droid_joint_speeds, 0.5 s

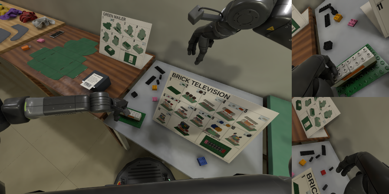R joints 103 57 -78 119 -107 87 -120, 460 -220 362, 0 1 -100, 100 0 0, 45, tips 15 17 124, 24 76 126, 7 77 125, -10 40 66, -22 39 59. L joints 73 43 -100 118 41 -62 62, 392 104 58, -15 8 -99, -89 43 17, 27, tips 16 -17 107, 17 -75 105, 7 -44 74, -10 -41 65, -22 -40 58. Torso joints 293. Base. Camera 85 -7 634, 58 -4 -81, -7 -100 0

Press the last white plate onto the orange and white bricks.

[0.00, -0.01, 0.00, -0.01, 0.00, 0.00, 0.00, 0.53, 0.000, 0.000, 0.000, 0.000, 0.000, 0.000, 0.000, 0.000, 0.000, 0.000, 0.000, 0.000, 0.000, 0.000, 0.000, -0.04, -0.02, -0.02, -0.06, -0.01, 0.01, -0.02, 0.71, 0.000, 0.000, 0.000, 0.000, -0.002, 0.006, 0.000, 0.000, 0.000, 0.000, 0.001, 0.003, 0.002, 0.002, 0.002, -0.001, 0.000, 0.000, 0.000]
